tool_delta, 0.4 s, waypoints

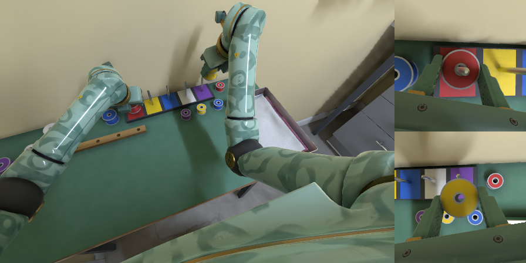R 46 377 482, -26 87 42, 85 0 53, 48. L -235 479 424, -8 87 49, 98 -1 17, 49. Base. Head -20 57. Camera 524, 0 84 54, 100 0 0

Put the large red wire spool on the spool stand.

R500500500500500500490 L499501503500500500490 B500500500 E500500
